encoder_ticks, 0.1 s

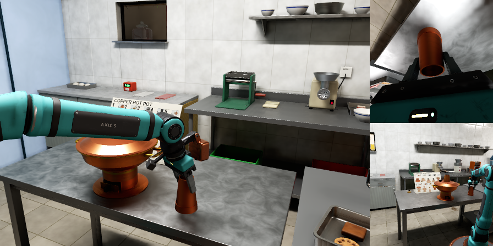R joints 5 -13 118 0 56 0, 587 -50 119, 33 -3 -94, 9 100 0, 58. Camera 14 -687 591, 64 72 -29, 75 -66 0
2110,1901,3390,2047,2680,2043,58

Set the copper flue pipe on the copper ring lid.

2085,1887,3325,2052,2760,2026,48
